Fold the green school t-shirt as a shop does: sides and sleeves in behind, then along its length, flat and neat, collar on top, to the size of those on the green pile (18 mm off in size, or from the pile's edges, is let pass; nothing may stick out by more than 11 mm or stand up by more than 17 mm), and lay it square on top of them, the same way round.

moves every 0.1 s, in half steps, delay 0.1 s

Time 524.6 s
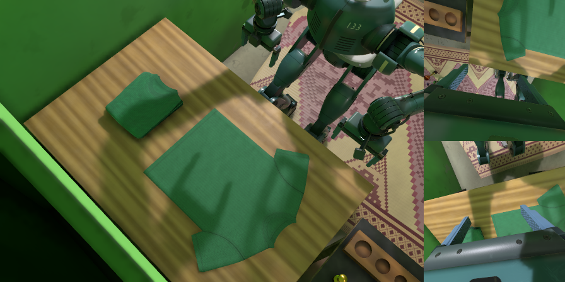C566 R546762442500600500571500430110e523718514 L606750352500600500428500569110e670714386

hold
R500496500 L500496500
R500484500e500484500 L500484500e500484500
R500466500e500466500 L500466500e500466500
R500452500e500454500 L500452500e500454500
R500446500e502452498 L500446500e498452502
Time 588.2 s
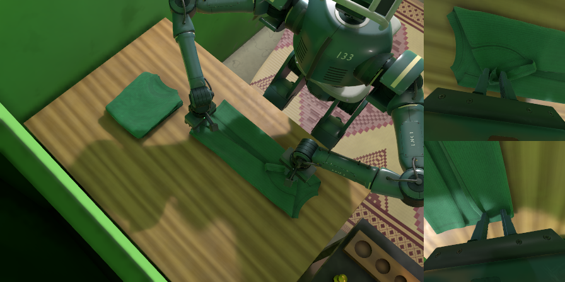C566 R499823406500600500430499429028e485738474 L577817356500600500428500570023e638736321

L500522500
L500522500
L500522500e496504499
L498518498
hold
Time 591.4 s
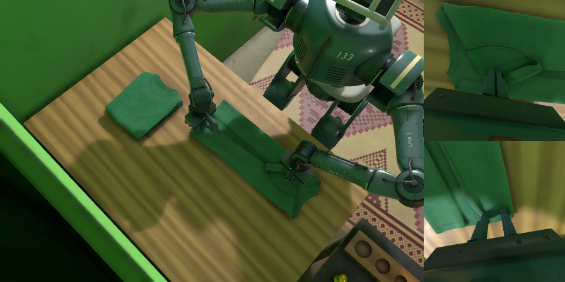C566 R499823406500600500430499429028e485738474 L578821357500600500435500576002e637738321

L505474507500524500500
L505472507500528500500
L503470505500530500500
L503468505500530500500
L501468504500532498500e502478500
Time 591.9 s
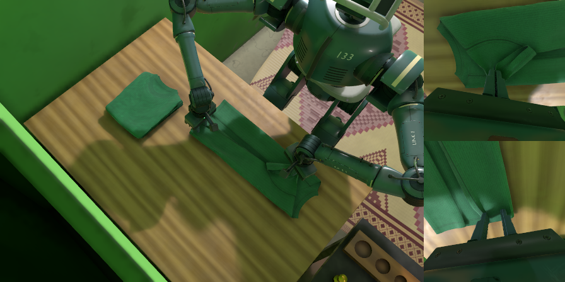C566 R499823406500600500430500429028e485738474 L579814359500600500455500589002e639734321

L500466502500532498500e502474500
L498464500500532500500e502474502
L494462497500532500500
R500502500 L493460493500532500500
L487458490500530500500
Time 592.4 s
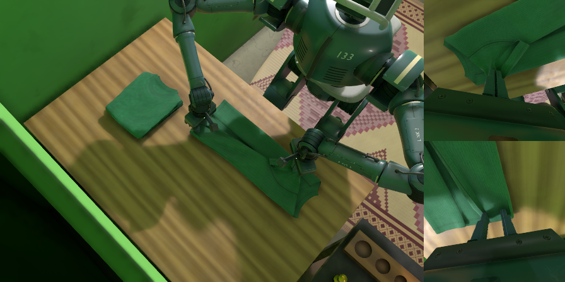C566 R499823406500600500430499429028e485738474 L579805359500600500482500598002e639728322

L486456486500530500500
L482458485500532500500
L480460483500532500500
L479462481500532500500
L479466479500532500500
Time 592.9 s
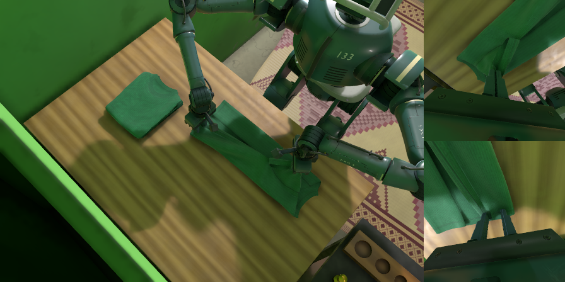C566 R499823406500600500430499429028e485738474 L575794356500600500511500599002e640723322

L477470478500532500500
L475474478498530500500
L471474475498528500500
L470476473500526500500e485488504
L468480471500524500500e483492503
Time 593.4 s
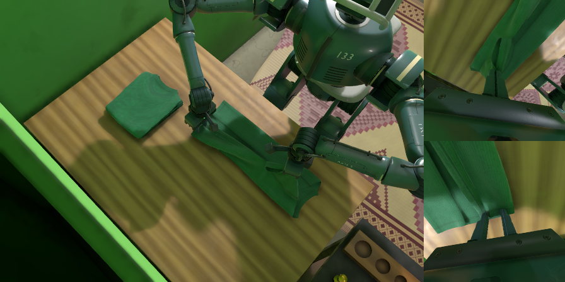C566 R499823406500600500430499429028e485738474 L568786350500600500538500593002e637721323

L468484469500524500500e481496503
L466488469500524500500e479498503
L466492469500522502500e479500503
L468496469500520502500e479502503
L470498469500516500500
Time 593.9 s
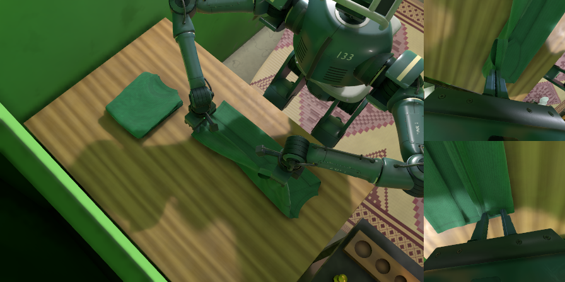C566 R499823406500600500430499429028e485738474 L560782342500600500557500583002e632720324

L472502471498512500500
L472504471498512500500
L474504472500510500500
L474504474500510500500
L475504476500508502500
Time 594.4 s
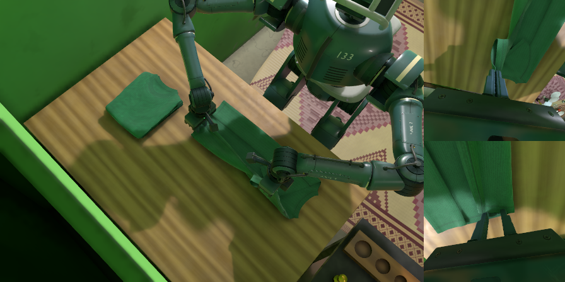C566 R499823406500600500430499429028e485738474 L552782334500600500566500575002e626721325

L479504481500508502500
L488504488
hold
hold
hold
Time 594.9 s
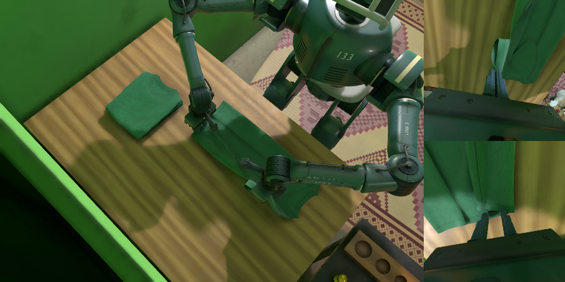C566 R499823406500600500430499429028e485738474 L548783330500600500570500572002e623723325

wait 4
R502492500500500500503
R506486499
R508482499
R510484500
R516490498
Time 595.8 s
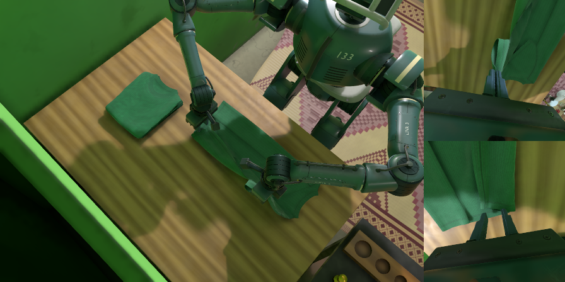C566 R500820406500600500430499429031e485737474 L548783330500600500570500572002e623723325

R523496497
R529500494
R529500494
R523502495
R512504498
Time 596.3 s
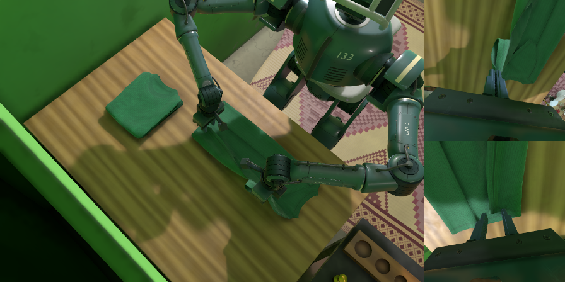C566 R507819405500600500430500429031e485737472 L548783330500600500570500572002e623723325

R506512499
R504518501
R502522500e502506490
R500522500500500500496e501504492
hold
